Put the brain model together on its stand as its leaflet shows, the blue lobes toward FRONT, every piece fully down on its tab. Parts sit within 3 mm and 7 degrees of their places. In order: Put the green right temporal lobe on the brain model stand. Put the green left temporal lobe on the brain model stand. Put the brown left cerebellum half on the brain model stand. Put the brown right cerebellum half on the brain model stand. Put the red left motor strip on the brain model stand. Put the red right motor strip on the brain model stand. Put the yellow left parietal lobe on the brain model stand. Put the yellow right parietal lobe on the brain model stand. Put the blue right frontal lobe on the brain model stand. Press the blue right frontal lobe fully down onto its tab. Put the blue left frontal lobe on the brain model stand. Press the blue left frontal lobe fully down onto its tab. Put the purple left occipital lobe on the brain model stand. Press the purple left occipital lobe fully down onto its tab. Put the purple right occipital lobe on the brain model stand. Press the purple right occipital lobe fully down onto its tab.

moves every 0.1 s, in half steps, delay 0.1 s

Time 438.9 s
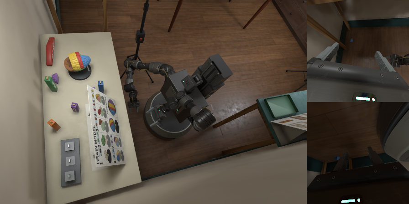C565 R542927399515585449596500528058e522863495 L558812346438571465483532593110e624730326

R500544500e500544500 L500544500e502544501
R500544500e500544500 L500544500e500544500
R500544500e500546500 L501546498e500544500
R500544500e500544500 L500544500e500544500
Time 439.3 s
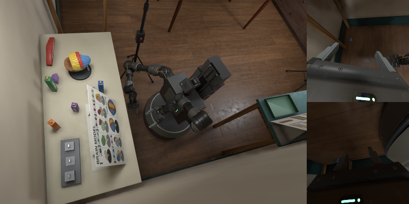C565 R542937399515585449596500528058e522874495 L559823347438571465483532593110e624741326

R500542500e500542500 L500542500e503544499
R500538500e497542501 L500538500e505544498
R500532500e496538500 L500532500e509542496
R500524500e496530498 L500524500e506532497
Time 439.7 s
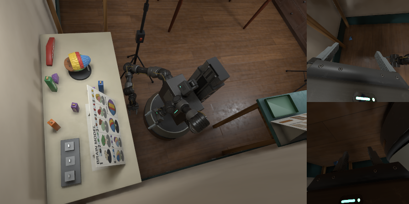C565 R542945399515585449596500528058e522881495 L559830346438571465483532593110e625747326

R500518500e498518499 L500516500e503520499
R500510500e500510500 L500510500e500508500
hold
L500502500
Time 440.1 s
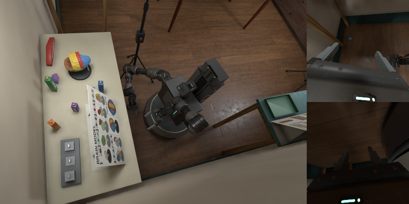C565 R542948399515585449596500528058e522885495 L559834346438571465483531593110e626752325

hold
hold
B501500502
B505500510
B512500522
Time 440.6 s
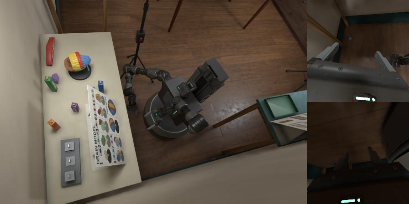C565 R542948399515585449596500528058e521885495 L559834346438571465483532593110e626752325

R501502498 L501502498 B518501535
B524501546
R501500498 L501500498 B529501554
B534502562
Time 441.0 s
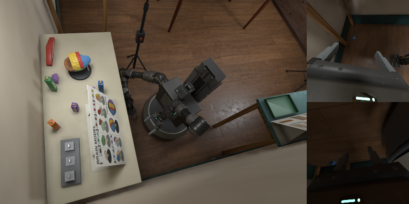C565 R538949385519585451593500537058e508885479 L559834334442570459474532591110e628752320

B537502570
L501500498 B539503573
B541503576
R501500499 B541503577
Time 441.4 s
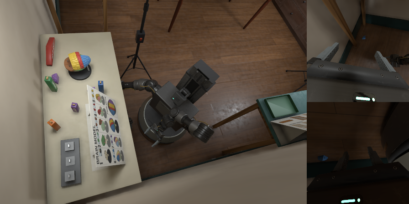C565 R533949355529585456583500555058e484885440 L564834310452571448456532584110e634752310

B539503573
B538503571
B535502563
B531502557
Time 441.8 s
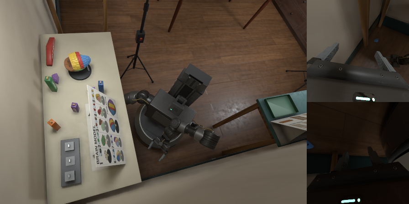C565 R535949318539585465567500574058e465885383 L576834282466571438436531570110e645752299

B526501548
B520501537
R498500501 B514501526
B507501515
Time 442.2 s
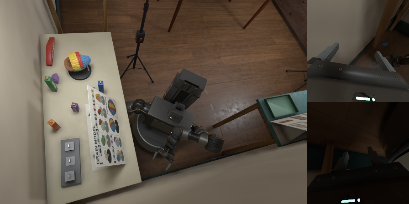C565 R540949298544585470556500583058e462885357 L585834268475571434427531561110e651752295

R496500501 L498500501
hold
R500500500
hold
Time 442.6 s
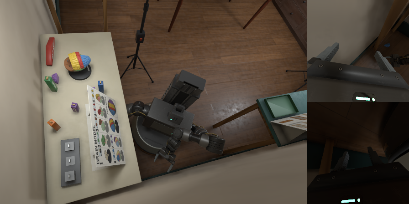C565 R540949296544585471555500583058e462885356 L586834267476571433427532560110e651752294

hold
hold
R474508488500500500503 B500500500
R446516476500500500505
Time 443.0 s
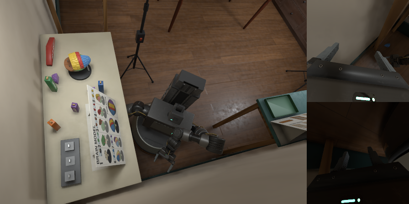C565 R540949296544585471555500584058e462885356 L586834267476571433427532560110e651752295

R425524467
R417526463500502500503
R412528461
R412528461500502500503
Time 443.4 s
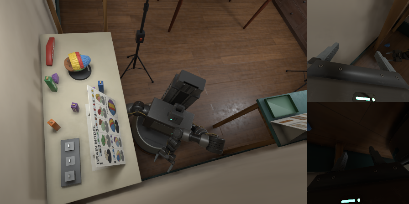C565 R523954288544585471556500583066e459882359 L586834267476571433427532560110e651752295

R413528463
R412528461500502500503
R410528460
R412526461498500501503
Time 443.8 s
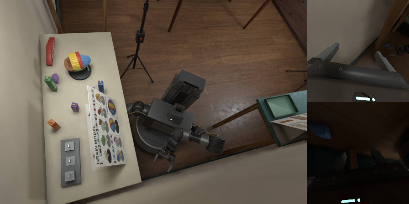C565 R507959281544585471556499583072e459881358 L586834267476571433427532560110e651752295

R413528463
R415528462501502502503
R412528461
R417526461
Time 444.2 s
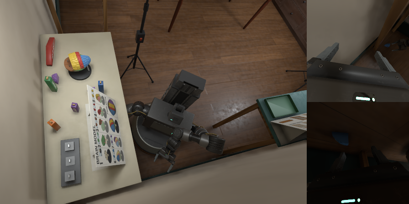C565 R488966273544585470556500583078e461881349 L586834267476571433427532560110e651752295

R431522471
R452516480
R474508488
hold
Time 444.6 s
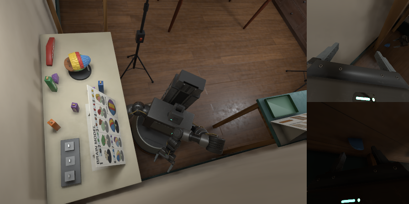C565 R477969268544585470557500582078e464880341 L586834267476571433427532560110e651752295

hold
hold
R507518491500504500500
R516536481500506500500
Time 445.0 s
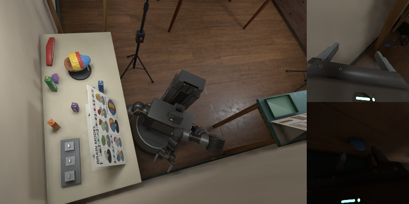C565 R477970268543585470557500582078e465881340 L586834267476571433427532560110e651752295

R525550475500506500500
R526552477
R526550479
R525546482
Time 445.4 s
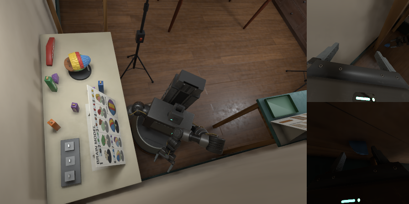C565 R482979264543585469559500580078e470885335 L586834267476571433427532560110e651752295

R520538484
R515530488
R512520491
R508514493
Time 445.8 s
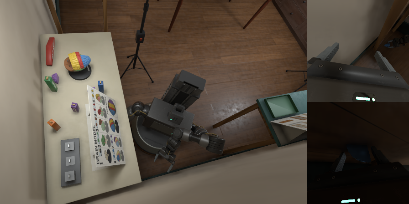C565 R486986261543585469559500580078e478889328 L586834267476571433427532560110e651752295

R503508497
R503504497
hold
hold
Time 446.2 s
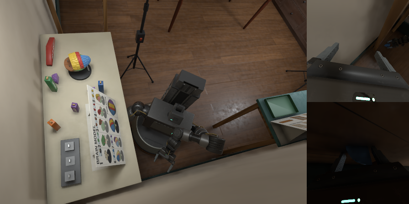C565 R486988260543585469559500580078e480890326 L586834267476571433427532560110e651752295

hold
R503500501
R505500502
hold
hold
